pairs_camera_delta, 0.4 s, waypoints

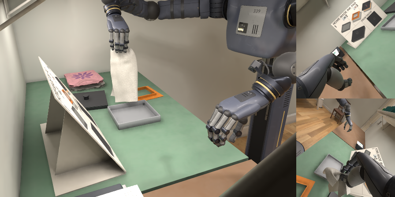R -97 -192 1014, 2 92 40, 37 36 -86, 0, tips 16 30 124, 21 44 123, 4 43 124, -13 47 121, -28 49 109. L 190 97 647, -15 92 36, 97 6 23, 35, tips 15 -22 124, 21 -72 126, 4 -72 125, -13 -73 122, -28 -74 109. Camera 483, -2 -92 -40

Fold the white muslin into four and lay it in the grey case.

R: position x=+0 y=+0 z=+0 thumb thumb_x=+1 thumb_y=+15 thumb_z=-4 index index_x=-2 index_y=-8 index_z=-4 middle middle_x=+1 middle_y=-1 middle_z=-1 ring ring_x=+0 ring_y=+0 ring_z=+0 little little_x=+0 little_y=+0 little_z=+0 | L: position x=+0 y=+0 z=+0 grip=-1 thumb thumb_x=+0 thumb_y=+0 thumb_z=+0 index index_x=+0 index_y=+0 index_z=+0 little little_x=+0 little_y=+0 little_z=+0
